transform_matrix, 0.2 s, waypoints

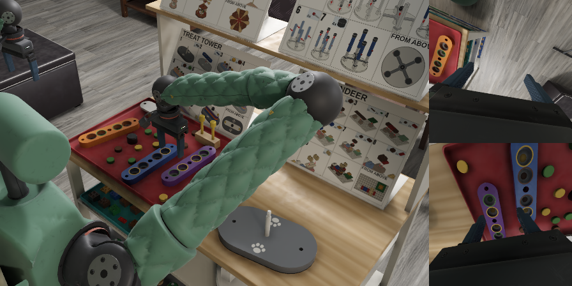R 566 -17 99, 0 -1 -100, 15 99 -1, 68. L 518 552 225, 0 0 -100, 0 100 0, 110. Camera -339 -710 989, 68 40 -61, 52 -86 1
right matrix: -0.989 0.147 -0.004 0.566 0.147 0.989 -0.009 -0.017 0.002 -0.009 -1.000 0.099; gripper: 0.068
left matrix: -1.000 0.000 -0.003 0.518 0.000 1.000 0.001 0.552 0.003 0.001 -1.000 0.225; gripper: 0.110

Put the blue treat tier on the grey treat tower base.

right matrix: -0.985 0.172 0.002 0.551 0.172 0.985 0.001 0.055 -0.002 0.001 -1.000 0.069
left matrix: -1.000 0.000 -0.002 0.517 0.000 1.000 0.002 0.552 0.002 0.002 -1.000 0.224
